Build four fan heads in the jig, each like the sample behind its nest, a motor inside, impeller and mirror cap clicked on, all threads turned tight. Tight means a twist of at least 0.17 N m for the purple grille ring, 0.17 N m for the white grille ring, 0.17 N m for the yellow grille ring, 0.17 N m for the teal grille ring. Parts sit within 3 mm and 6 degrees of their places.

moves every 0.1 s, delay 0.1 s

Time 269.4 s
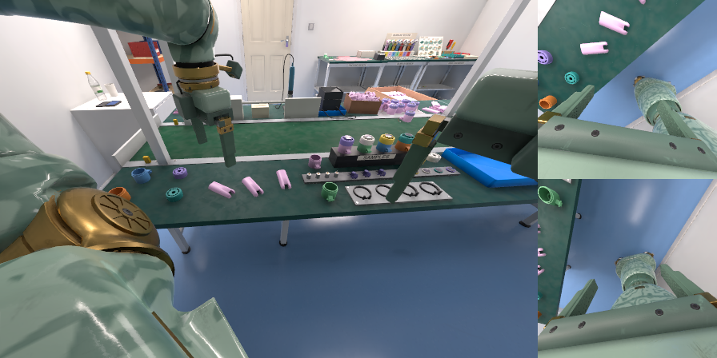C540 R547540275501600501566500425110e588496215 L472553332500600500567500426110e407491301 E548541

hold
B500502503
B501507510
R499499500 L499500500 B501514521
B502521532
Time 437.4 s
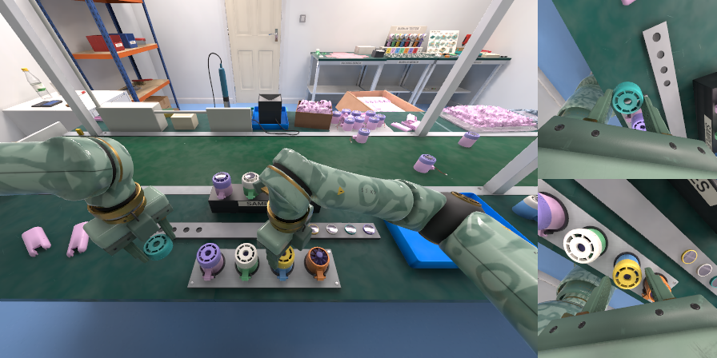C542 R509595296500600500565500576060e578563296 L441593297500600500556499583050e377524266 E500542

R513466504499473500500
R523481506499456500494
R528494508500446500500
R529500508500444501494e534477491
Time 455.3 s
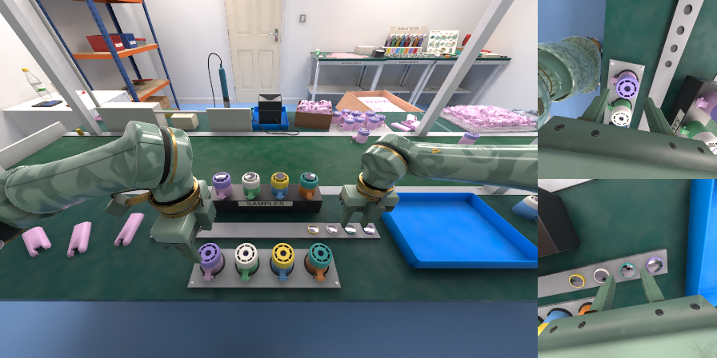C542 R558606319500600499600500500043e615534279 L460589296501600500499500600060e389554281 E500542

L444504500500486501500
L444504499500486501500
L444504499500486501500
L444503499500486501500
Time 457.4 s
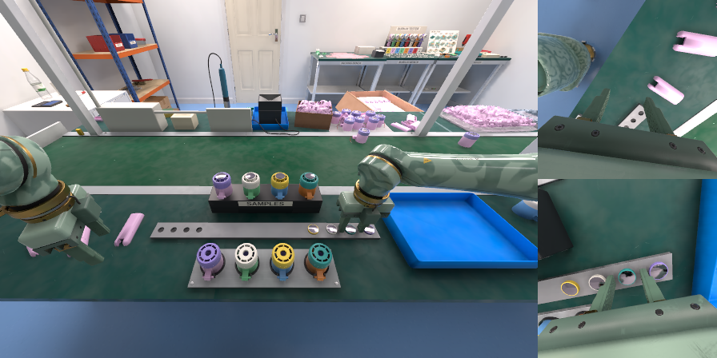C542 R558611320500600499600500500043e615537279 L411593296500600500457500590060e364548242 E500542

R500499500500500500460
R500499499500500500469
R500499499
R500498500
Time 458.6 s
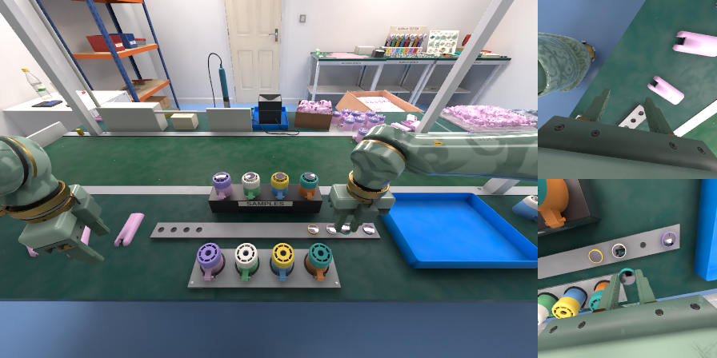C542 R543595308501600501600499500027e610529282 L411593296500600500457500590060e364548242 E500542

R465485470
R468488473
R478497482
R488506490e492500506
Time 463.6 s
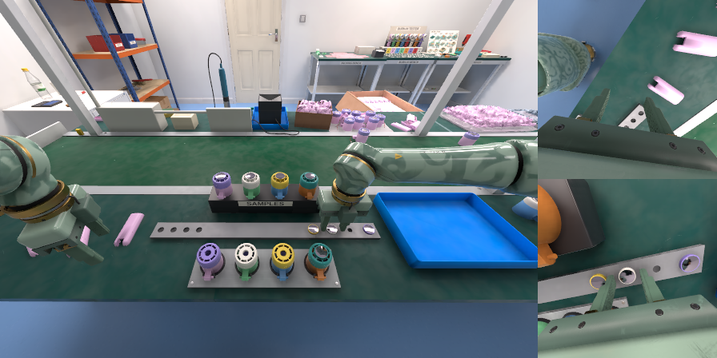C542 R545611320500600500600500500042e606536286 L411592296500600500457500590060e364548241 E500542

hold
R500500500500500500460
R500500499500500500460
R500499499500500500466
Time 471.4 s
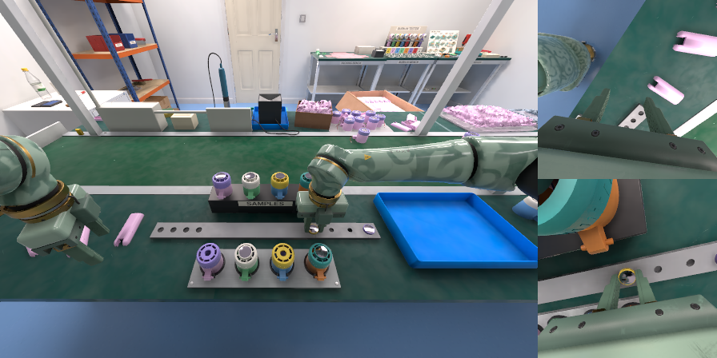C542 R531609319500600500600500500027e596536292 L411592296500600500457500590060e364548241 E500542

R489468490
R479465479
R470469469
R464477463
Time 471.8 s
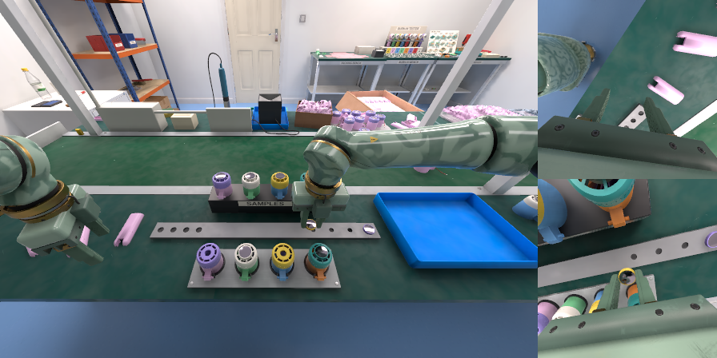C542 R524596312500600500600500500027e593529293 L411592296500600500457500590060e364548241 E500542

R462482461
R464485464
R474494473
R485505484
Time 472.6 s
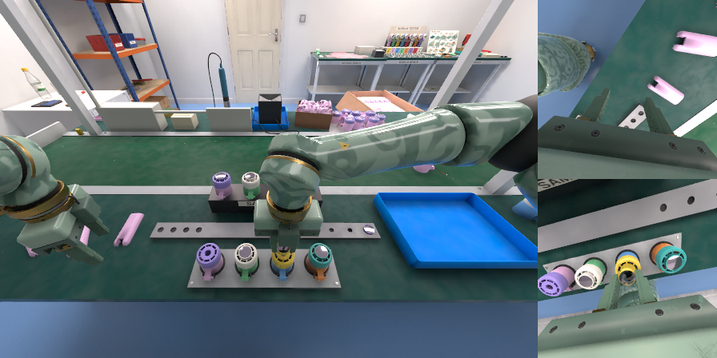C542 R508593296500600500600500500027e580527297 L411592296500600500457500590060e364548241 E500542

hold
hold
R501506500
R502512499
R502514499
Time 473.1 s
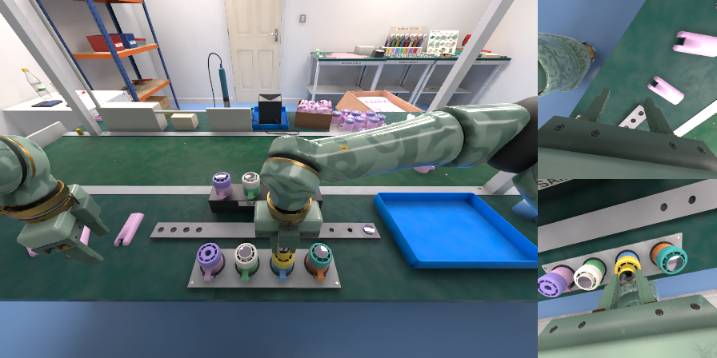C542 R509595296500600500600500500027e580529297 L411592296500600500457500590060e364548241 E500542

R501512499
R500512500
R500513500
R500514500
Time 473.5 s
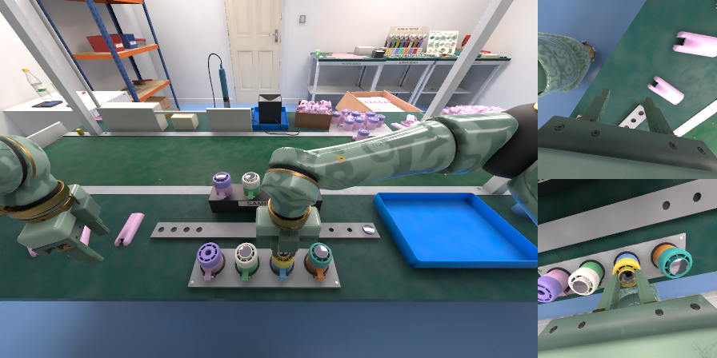C541 R508598297499600500600501500027e580530298 L411592297500600500457500590060e364548242 E500542

hold
hold
R501507500
R501501500
R501500500
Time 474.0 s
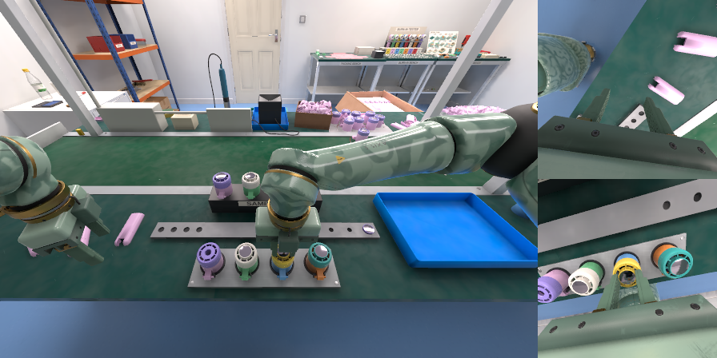C542 R509598296499600500600501500027e580530298 L411592296500600500457500590060e364548242 E500542

R500500500500499499511
hold
R500500499500500500500
hold
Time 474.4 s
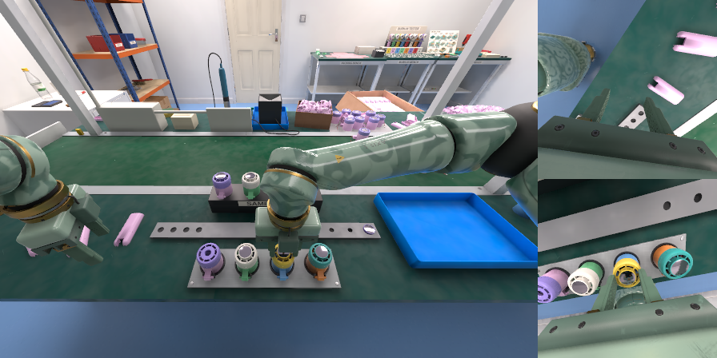C542 R509598296500600500600500501038e580530298 L411592296500600500457500590060e364548241 E500542

R501497500
R501489500
R503481501500500499500
R515477505
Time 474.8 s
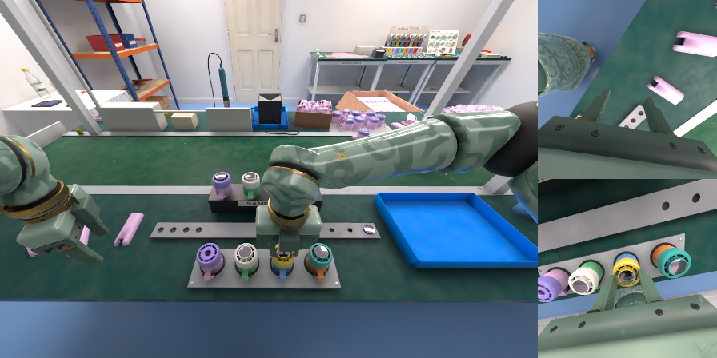C542 R509595296500600500600500500038e581527297 L411592296500600500457500590060e364548241 E500542

R530480511500500500504
R543493516
R549506518
R551512519
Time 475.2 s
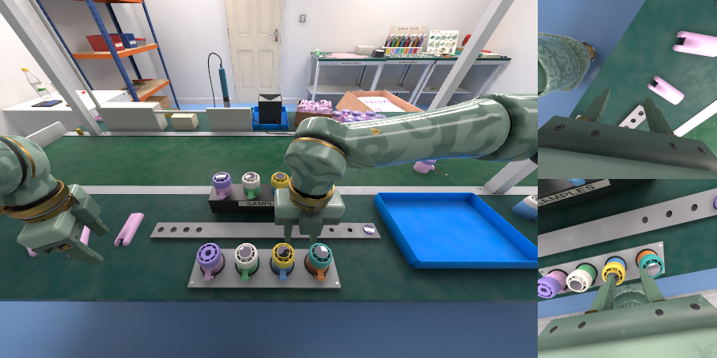C542 R522590301500600500600500500042e596525291 L411592296500600500457500590060e364548241 E500542

R552513519
R552513519
R551513518
R552513519
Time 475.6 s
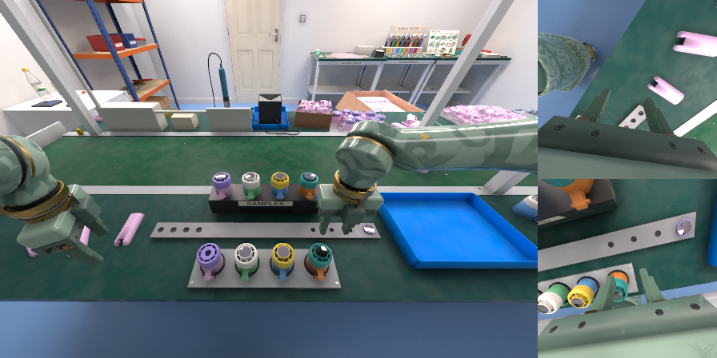C542 R546596310500600499600500500042e611528281 L411592296500600500457500590060e364548241 E500542

R552513519
R549513518
R544513516
R530514511
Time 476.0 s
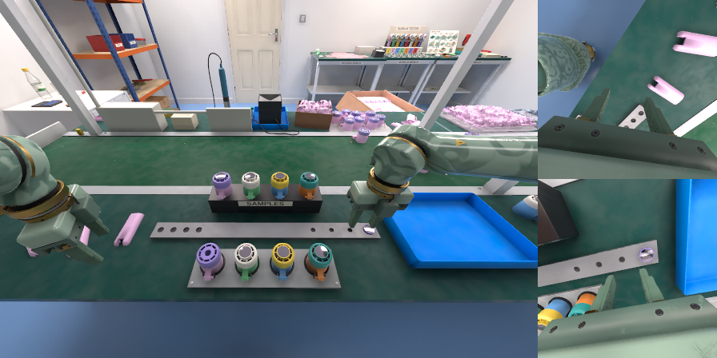C542 R565601317500600499600500500042e621531272 L411592296500600500457500590060e364548241 E500542

R516515506
R506510502
hold
hold
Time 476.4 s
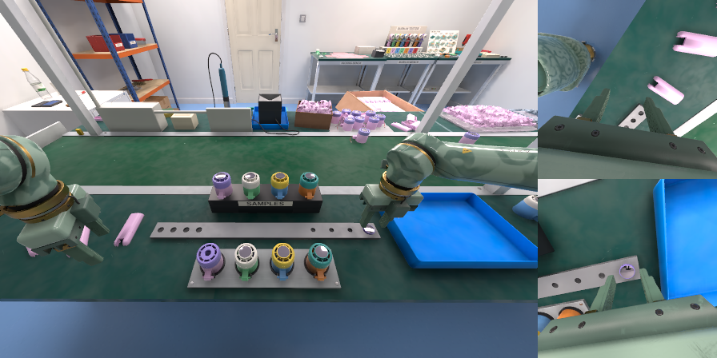C542 R571606320501600499600499500042e622533271 L411592296500600500457500590060e364548241 E500542

hold
hold
R499505499
R499511498
R499514499
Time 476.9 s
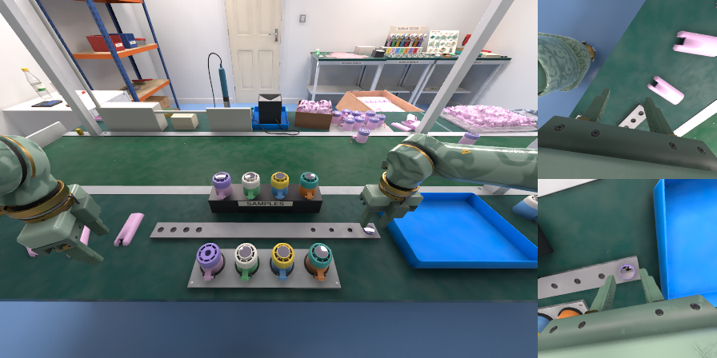C542 R571607319501600499600499500042e622534272 L411592296500600500457500590060e364548241 E500542

R499511499
R500507499
hold
hold
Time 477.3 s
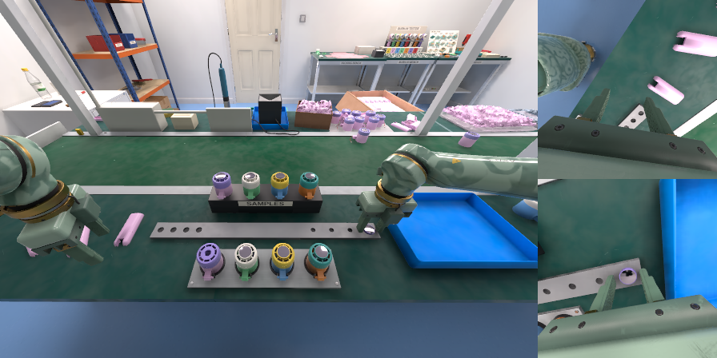C542 R571611319501600499600499500042e621536272 L411592296500600500457500590060e364548241 E500542

R500499500501500500460
R500499500501500500460
R500499500500500500471
hold
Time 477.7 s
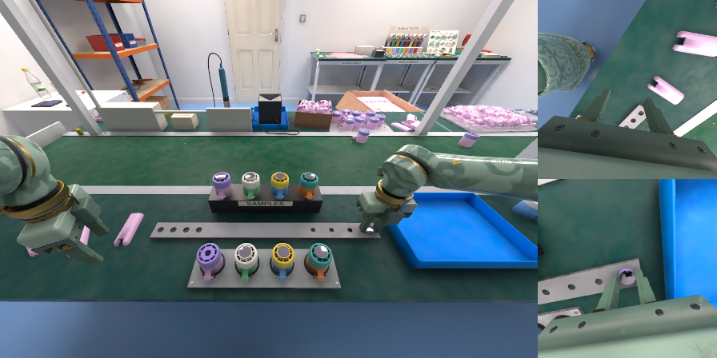C542 R571611319501600500600499500028e621536272 L411592296500600500457500590060e364548241 E500542

R500498499
R499489499
R496478499501500501500
R484471497
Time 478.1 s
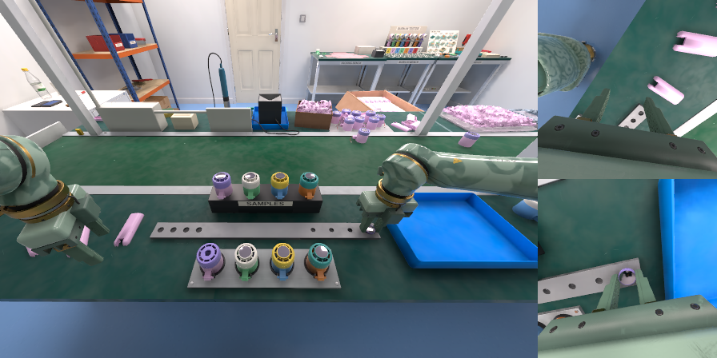C542 R570608319501600500600499500028e622534271 L411592296500600500457500590060e364548241 E500542

R470470493
R456478490
R447487488
R444494487
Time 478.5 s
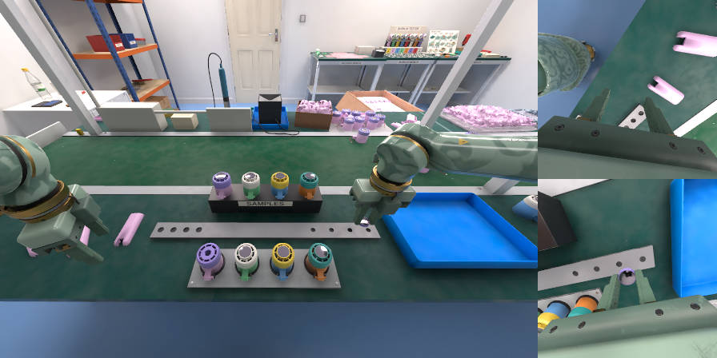C542 R557598316500600501600500500028e615529278 L411592296500600500457500590060e364548241 E500542

R443494486
R442494486
R442494487
R443494487
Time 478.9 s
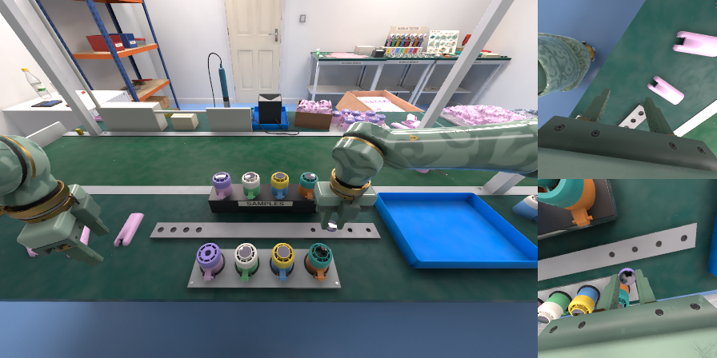C542 R533596311500600501600500500028e598528290 L411592296500600500457500590060e364548241 E500542

R443494487
R443494487500500500500
R443494487
R442494487
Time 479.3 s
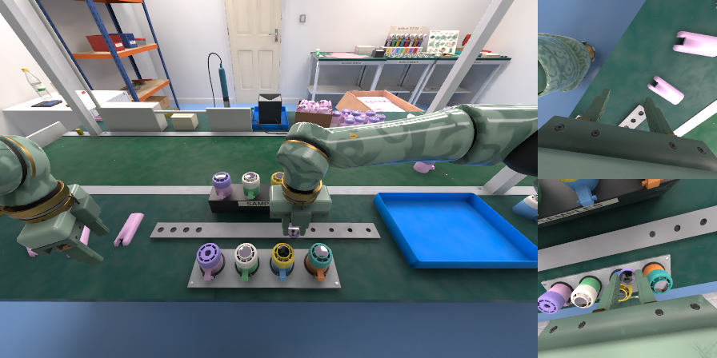C542 R509593305501600500600499500028e577527298 L411592296500600500457500590060e364548241 E500542

R442494487
R443494487
R443494488
R445493489
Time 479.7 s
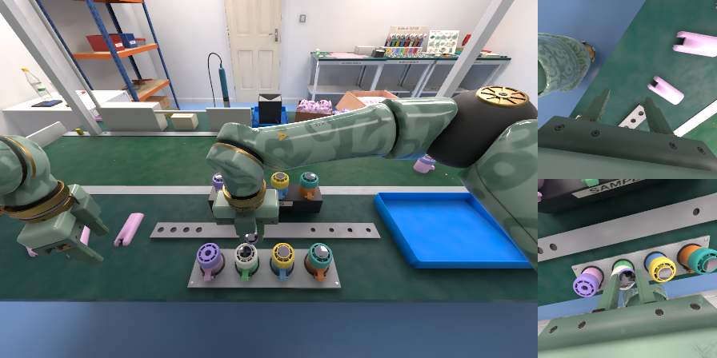C542 R485591300501600500600499500028e554527299 L411592296500600500457500590060e364548241 E500542

R449495489
R465503492
R480509496
R493508500
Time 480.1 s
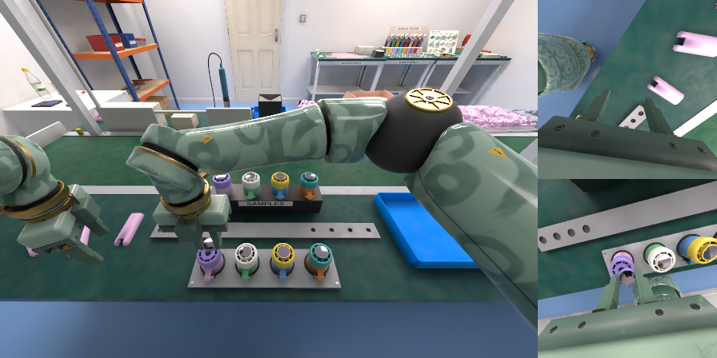C542 R467591296501600500600499500028e539528296 L411592296500600500457500590060e365548242 E500542

hold
hold
hold
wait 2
R501507500
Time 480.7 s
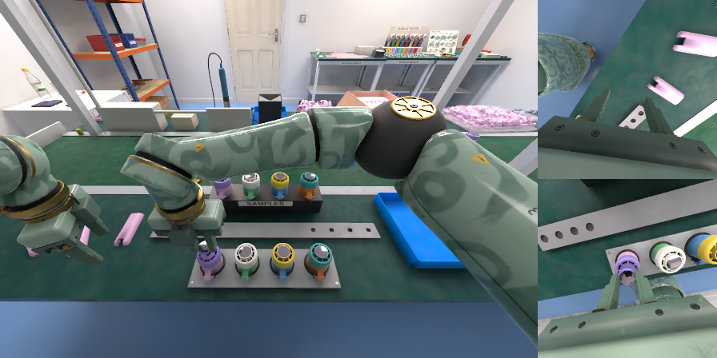C542 R466592296500600500600500500028e538529296 L411592296500600500457500590060e364548241 E500542

R501514500
R501516499e501514502
R500513499
R500511499
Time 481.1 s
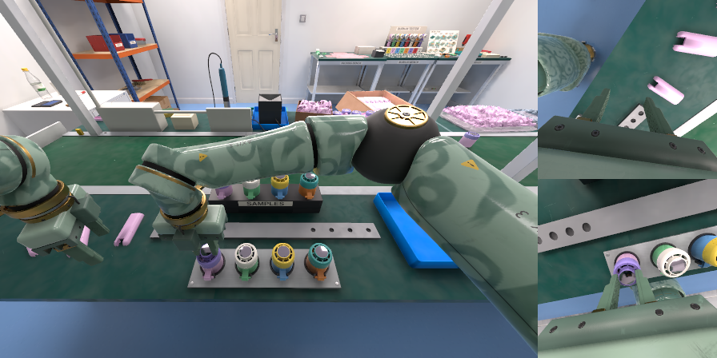C542 R466598296500600500600500500028e538533297 L411592296500600500457500590060e364548242 E500542

R501514499
R501514500
hold
hold
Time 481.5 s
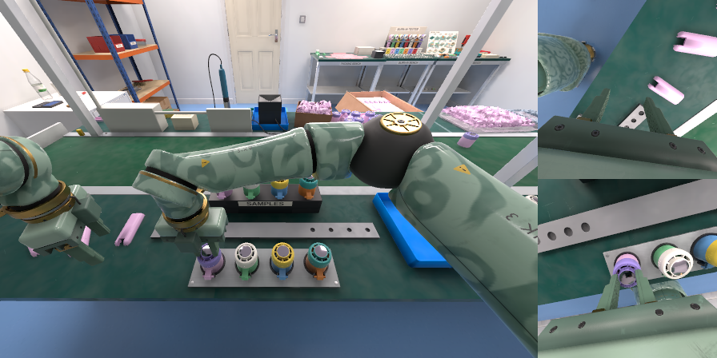C542 R466598297500600501600500500028e538533297 L411593297500600500457500590060e364548242 E500542

hold
R500506500
R500501500
R500500499
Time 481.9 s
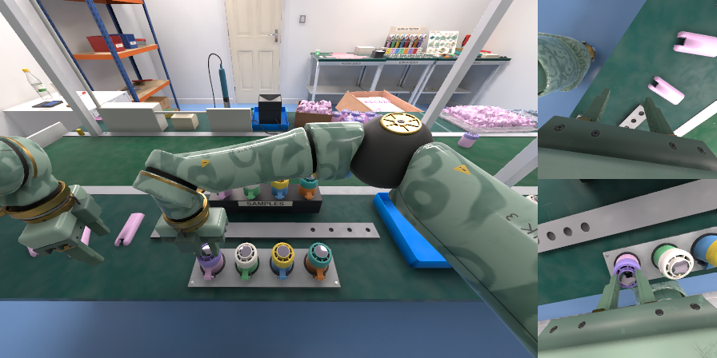C542 R466598296500600500600500500028e538533297 L411593296500600500457500590060e364548242 E500542

R501500499500500500510
hold
R500500500
hold
R500499500
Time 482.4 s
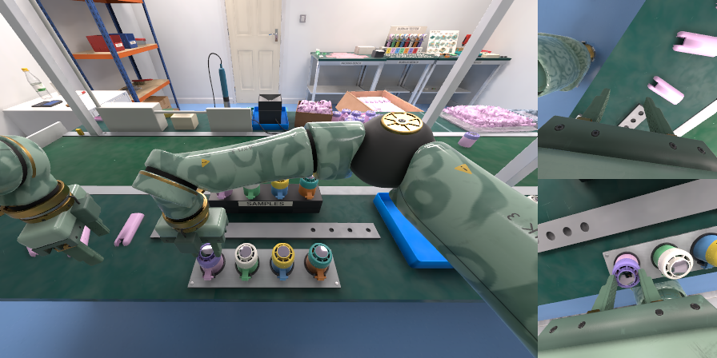C542 R466598296500600500600500500038e538533297 L411592296500600500457500590060e364548241 E500542

R500491500
R501480500
R508468499
R517462497
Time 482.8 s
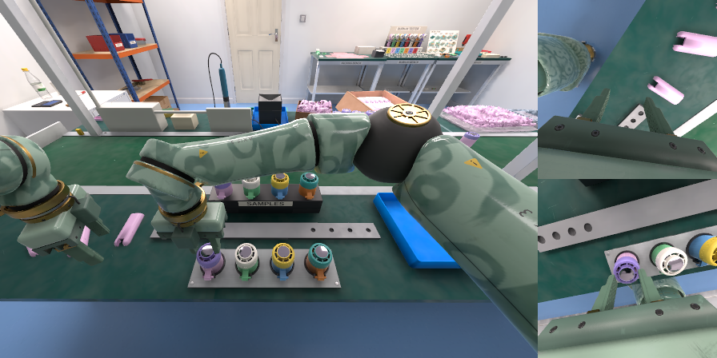C542 R468591296500600500600500500038e540528297 L411592296500600500457500590060e365548241 E500542

R530466495
R542473494500500500540
R549478493500500500540
R551480493499500500524e551489500
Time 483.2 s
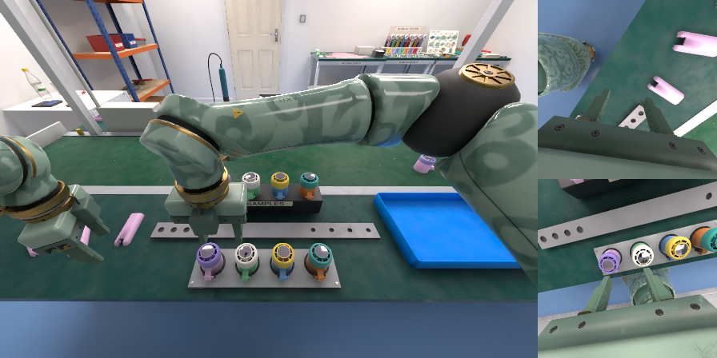C542 R483579294499600501600501500078e556520297 L411592296500600500457500590060e364548241 E500542

R549481493e546492497
R545484493
R535487494500500499500
R524492496
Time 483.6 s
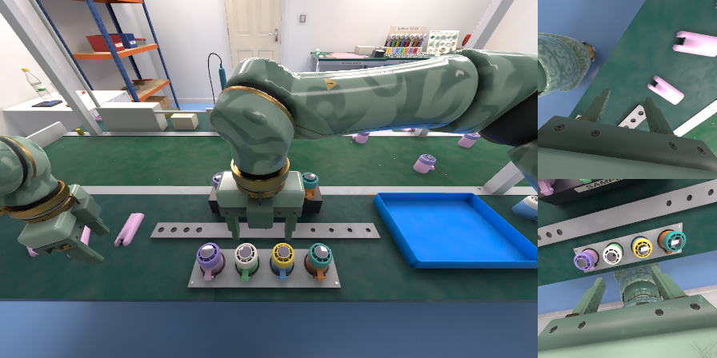C542 R501572292499600501600501500080e574517296 L411593296500600500457500590060e364548242 E500542

R512495498
hold
hold
hold
hold
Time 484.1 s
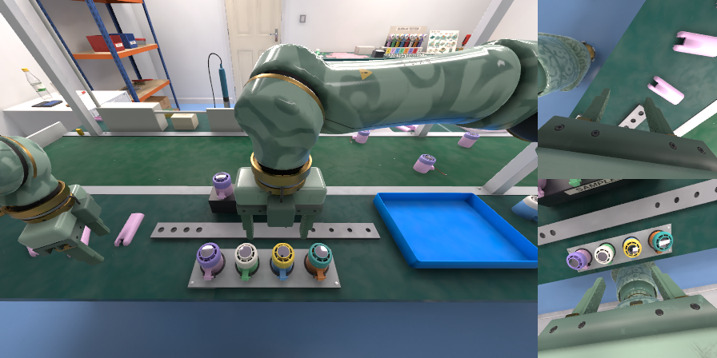C542 R504571291500600500600500500080e576516295 L411593296500600500457500590060e364548241 E500542

hold
R500501500
hold
hold
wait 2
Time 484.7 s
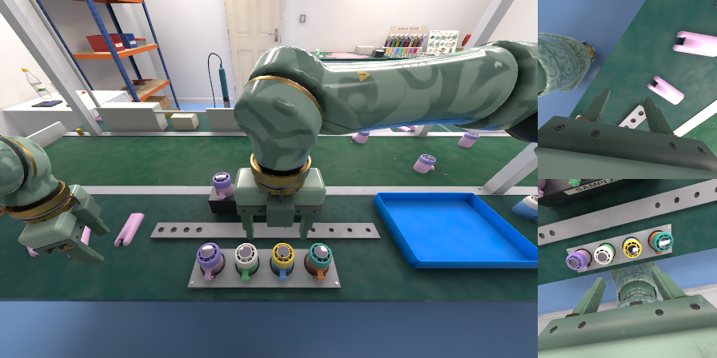C542 R504571291500600500600500500080e576516295 L411593296500600500457500590060e364548241 E500542

hold
hold
hold
hold
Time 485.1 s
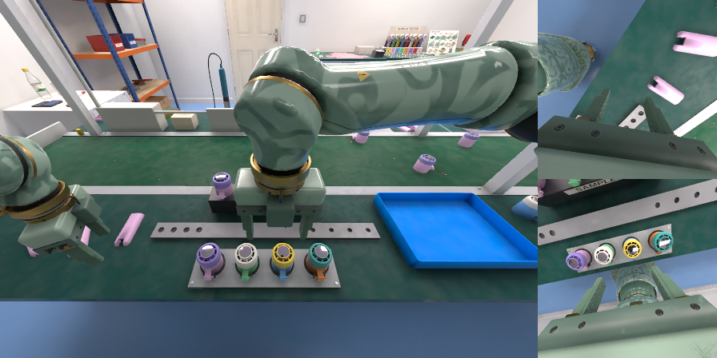C542 R504571291500600500600500500080e576516295 L411593296500600500457500590060e364548241 E500542

hold
hold
hold
hold
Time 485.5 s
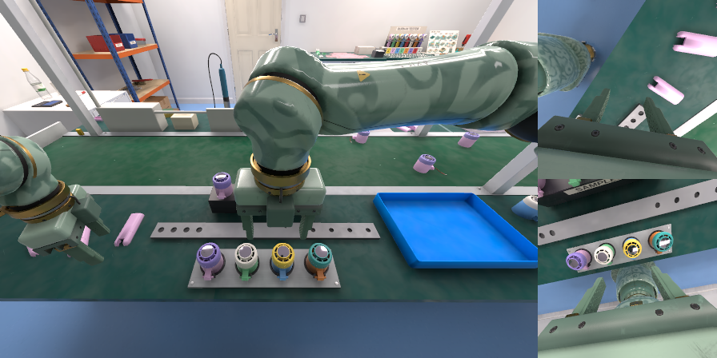C542 R504571291500600500600500500080e576516295 L411593296500600500457500590060e364548242 E500542

done
